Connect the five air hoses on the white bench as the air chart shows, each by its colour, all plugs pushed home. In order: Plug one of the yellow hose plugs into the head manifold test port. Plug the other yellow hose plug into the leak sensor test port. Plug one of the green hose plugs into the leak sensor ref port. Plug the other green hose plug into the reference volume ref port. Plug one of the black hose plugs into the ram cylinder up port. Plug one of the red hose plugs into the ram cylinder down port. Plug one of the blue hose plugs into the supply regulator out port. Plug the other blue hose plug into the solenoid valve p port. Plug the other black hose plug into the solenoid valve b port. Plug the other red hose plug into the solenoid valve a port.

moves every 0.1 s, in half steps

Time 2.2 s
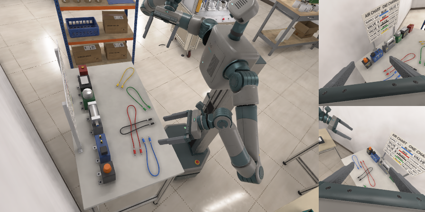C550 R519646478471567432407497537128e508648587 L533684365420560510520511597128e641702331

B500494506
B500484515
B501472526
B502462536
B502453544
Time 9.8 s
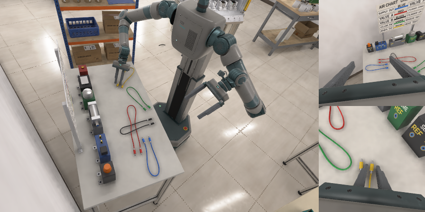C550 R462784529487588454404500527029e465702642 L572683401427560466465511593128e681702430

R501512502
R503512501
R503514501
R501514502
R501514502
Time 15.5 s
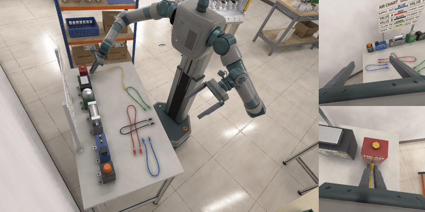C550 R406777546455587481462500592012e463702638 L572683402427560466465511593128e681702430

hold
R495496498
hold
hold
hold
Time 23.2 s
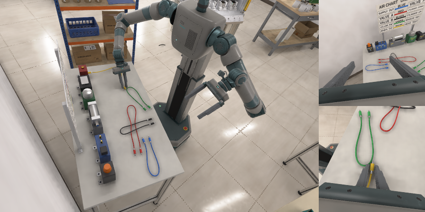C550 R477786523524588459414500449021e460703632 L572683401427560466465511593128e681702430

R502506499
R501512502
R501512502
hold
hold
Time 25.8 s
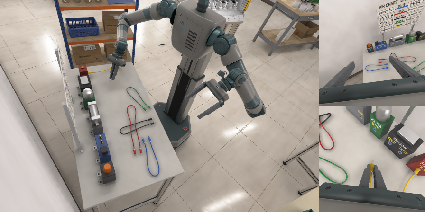C550 R450767524477588459414501550013e465706637 L572683401427560466465511593128e681702430

R449498505501550502500
R449500505499548503500
R446500504498548501500
R445504505500548500500
R442510504500548500500
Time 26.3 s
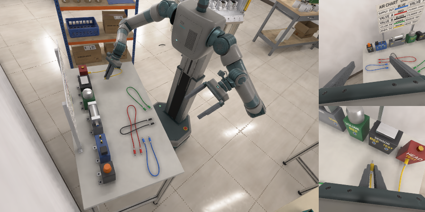C550 R439767525464588469435501576013e467713631 L572683401427560466465511593128e681702430

R440516505501548502500
R441526502501544502500
R446534500501538502500
R456542497501526502500
R470544497
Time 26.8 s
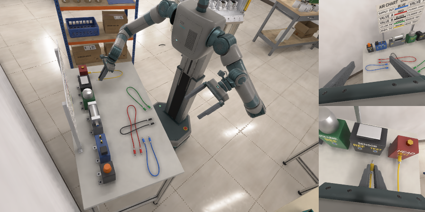C550 R428773524457588481459500591013e469721621 L572683401427560466465511593128e681702430

R481532498
hold
hold
hold
hold
hold
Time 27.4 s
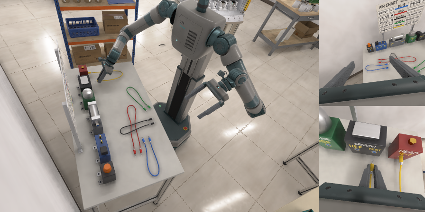C550 R425777524455588482462500592013e470722620 L572683401427560466465511593128e681702430

hold
R485498496
R471498490
R460498486
R460498486499502498500
R468498489
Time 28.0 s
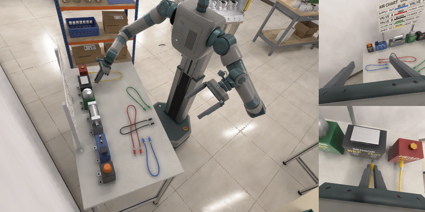C550 R420778522456588482462500592013e469722617 L572683401427560466465511593128e681702430

R476496492
R482496495498500501500
R485496496
R490496498499500503500
hold
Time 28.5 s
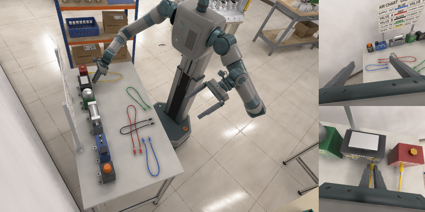C550 R417777520456588482462500592013e467721615 L572683402427560466465511593128e681702430

hold
hold
hold
R487496495
R479496493499500503500
R471496490497500504500
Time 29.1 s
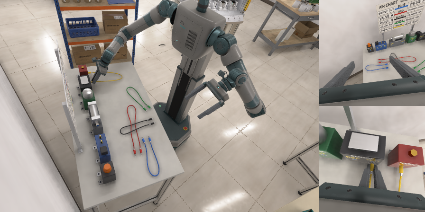C550 R416777520456588482462500593013e467721614 L572683401427560466465511593128e681702430

R473494491
R473494491
hold
hold
hold
R490496498498500505500
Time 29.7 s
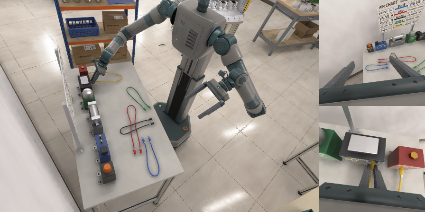C550 R414777519457588482462500593012e466721613 L572683401427560466465511593128e681702430

R498498501499500503500
R504498503
R506498504
hold
R506498504
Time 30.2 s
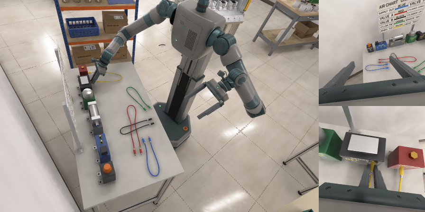C550 R414777519456588482462500593012e467721614 L571683401427560466465511593128e681702430

hold
hold
hold
R501498502500500500500
hold
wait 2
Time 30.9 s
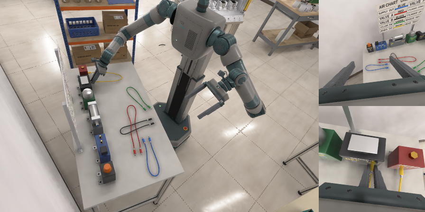C550 R414777519456588482462500592012e467721614 L572683401427560466465511593128e681702430

R501498502
hold
hold
hold
R501498502500500500517
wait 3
R504494503
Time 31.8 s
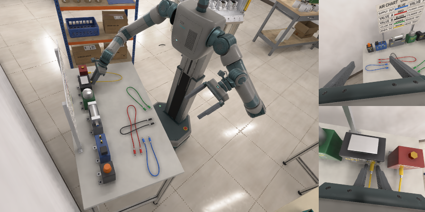C550 R414777519456588482462500592029e467721614 L572683401427560466465511593128e681702430

R514478506
R528456511500496500500
R547432510500484500500
R565420506500470500500
R581434494500460500500
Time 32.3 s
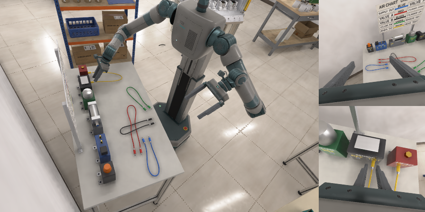C550 R420768520457588479456500590029e466718618 L572683401427560466465511593128e681702430

R592456479500456500500
R596480469499452498500
R593490463500452500500
R591498462499450498500
R587500464499450498500
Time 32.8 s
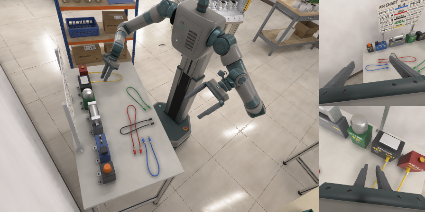C550 R439763515466588466429500571029e465716622 L572683401427560466465511593128e681702430

R583502464499452498500
R582502467500452500500
R579502466500452500500
R580500468500450500500
R577500467499450498500
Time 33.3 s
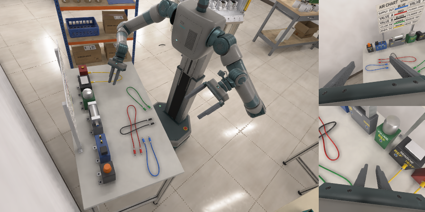C550 R455764507479588457410499543029e464715621 L572683401427560466465511593128e681702430

R576500469499450498500
R575500468499452498500
R576500469499452498500
R578502468497452499500
R578502468498450501500
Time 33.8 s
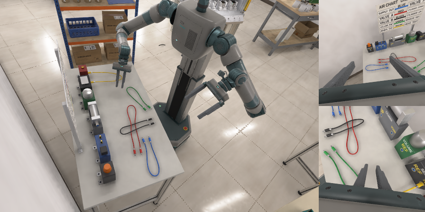C550 R470764501495588452401500510029e462715617 L572683401427560466465511593128e681702430

R577502467500450500500
R577500467500450500500
R579500466499452498500e486502449
R582500467499452498500
R585502465499452498500
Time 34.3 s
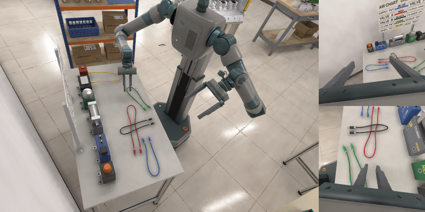C550 R486765494511588453403500476029e460716608 L572683401427560466465511593128e681702430

R589502463500450500500
R594504461500450500500
R596506460500452500500
R594514456499456498500
R588524457499460498500
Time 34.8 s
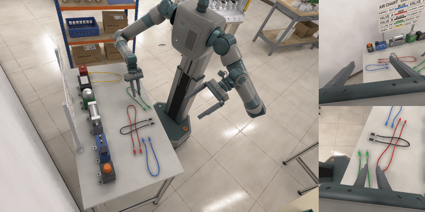C550 R503766486525588459414500448029e461720593 L572683401427560466465511593128e681702430

R569532464500470500500
R548534474500480500500
R526524485
hold
hold
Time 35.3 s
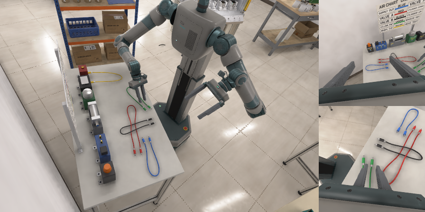C550 R514772480532588464425500434029e464723584 L572683401427560466465511593128e681702430

hold
hold
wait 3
R498498505
hold
hold
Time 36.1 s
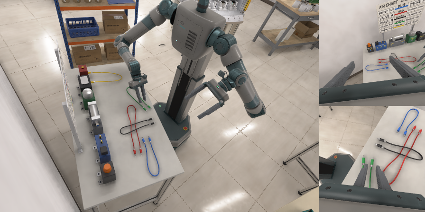C550 R514772480532587464425500434029e464723584 L572683401427560466465511593128e681702430

hold
R503502501
R509514491
R517532480
R526554472500498500500
R529570468
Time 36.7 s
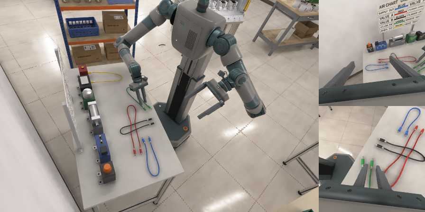C550 R516777477532587464425500434029e467725582 L572683401427560466465511593128e681702430

R523564475
R514544487
R505524496
R503514501498500501482
R501512502
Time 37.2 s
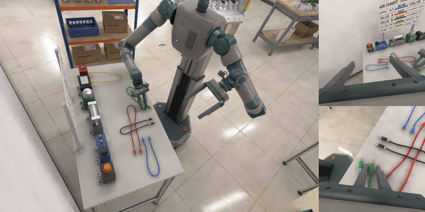C550 R519786473532588464425500434029e471729579 L572683401427560466465511593128e681702430

R502514504
R502514504
hold
hold
hold
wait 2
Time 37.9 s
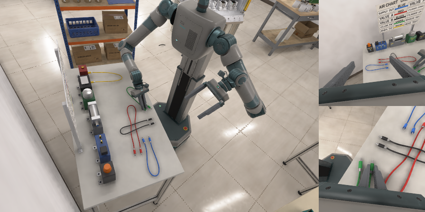C550 R519787473532587463425500433013e471729579 L572683401427560466465511593128e681702430

R498484505500500500493
R493460508500500500493
R478422513500502500493
R461396521500504500500
R442396533500514500500
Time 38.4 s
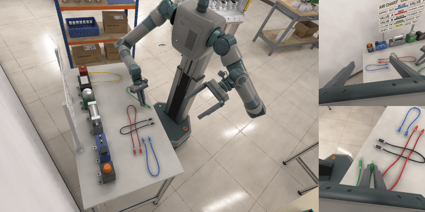C550 R515775475531587463424499435012e467726580 L572683401427560466465511593128e681702430

R431414541500528500500
R423442542500540500500
R421464543500546500500
R423480542500548500500
R423486542500550500500
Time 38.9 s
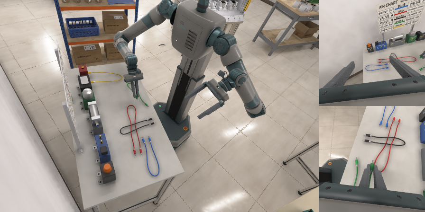C550 R500765483520587456409500458012e462721592 L572683401427560466465511593128e681702430

R422488541500550500500
R420492541500550500500
R420492541500550500500
R421492543500550500500
R421490543500550500500
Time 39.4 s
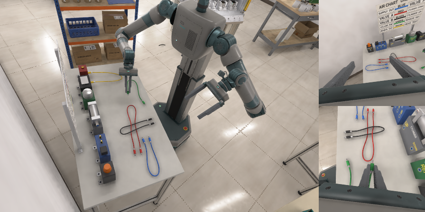C550 R484764491504587451400500492012e463720605 L572683401427560466465511593128e681702430

R421490543500550500500
R421492543500552500500
R423490542499552503500
R423492542501550502500
R421492543501550502500
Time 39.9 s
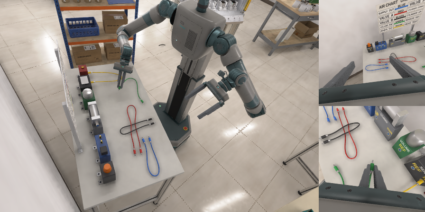C550 R468762499487587453404500527012e464719613 L572683401427560466465511593128e681702430

R420492541500550500500
R420490541500550500500
R423492542500550500500e503496512
R423492542501552502500e502498508
R422494541501552502500
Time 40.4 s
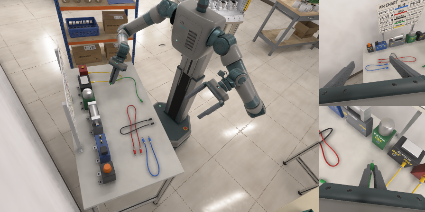C550 R452761507472587460419501559012e465718617 L572683401427560466465511593128e681702430

R423498538501552502500
R427504529501550502500
R436512520500550500500
R449524509500550500500
R460536500501550502500
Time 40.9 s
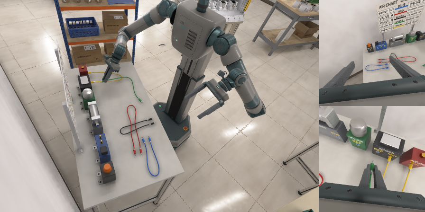C550 R438763511460588473444501583012e467721614 L572683401427560466465511593128e681702430

R466552490501544502500
R469564486501536502500
R471566487e516522465
R476560492498512501500e505508482
R485540496e497500495
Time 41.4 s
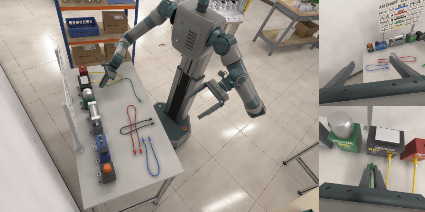C550 R432776509455587481462500592012e471728605 L572683401427560466465511593128e681702430

R491520500498502501500
hold
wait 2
R501498502
hold
R493498499
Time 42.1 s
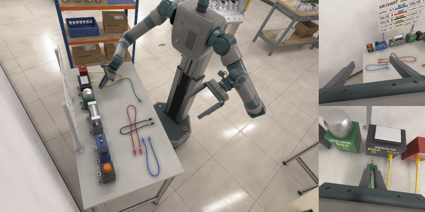C550 R432777508455587481462500593012e471727605 L572683401427560466465511593128e681702430

R479498493
R467498487
R462498485
R465498488
R471496492
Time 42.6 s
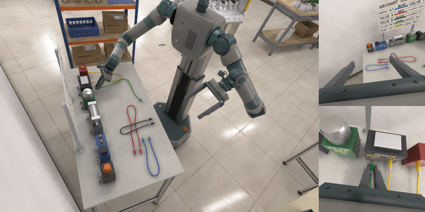C550 R426777506455587481462500593012e469726602 L572683401427560466465511593128e681702430

R479496493
R482498495
R488498497
hold
R491498500499500503500
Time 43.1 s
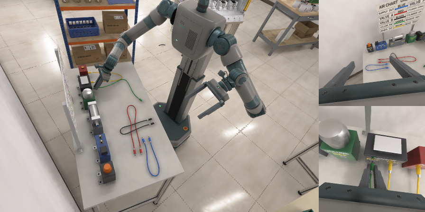C550 R423777505455587481462500592012e468726601 L572683401427560466465511593128e681702430

hold
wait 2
R485496496
R477496494
R472496494497502504500
R471494492
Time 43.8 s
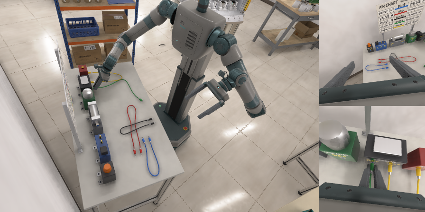C550 R422777504456588482462500592012e468725600 L572683401427560466465511593128e681702430

R471496492
hold
hold
hold
R488496499498500505500
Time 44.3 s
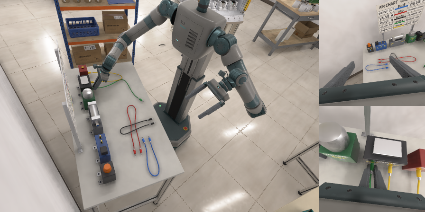C550 R421777504456588482462500593012e467725599 L572683401427560466465511593128e681702430

R496498502499500503500
R502498504
R504498505
R504498505
R504498505
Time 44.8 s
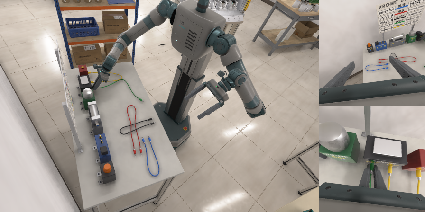C550 R421777504455587481462500593012e468725600 L571684401427560466465511593128e681702430

hold
hold
hold
R504498505500500500517
hold
hold
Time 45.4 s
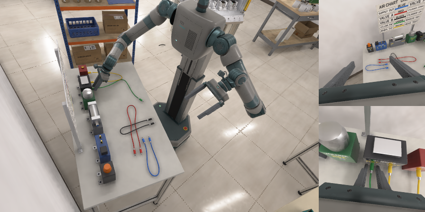C550 R421777504454587481462500593028e468726600 L572683401427560466465511593128e681702430

hold
R506488504
R514468506
R525446510500492500500
R536430514500476500500
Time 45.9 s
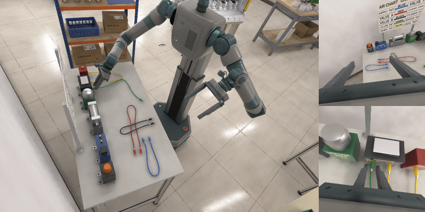C550 R423773505455587481461500592029e467725601 L572684401427560466465511593128e681702430

R549432514500462500500
R561446510499454498500
R570466506501450497500
R572480502501450497500
R573490500502450499500
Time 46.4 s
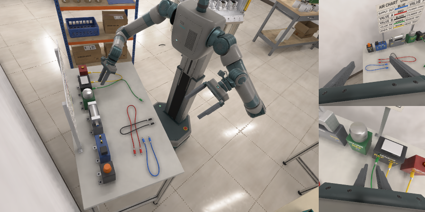C550 R435764506462587469436500577029e464719611 L572683401427560466465511593128e681702430

R571496499500450500500
R568500498500450500500
R566502499499450498500
R564500498499448498500
R562502499499448498500
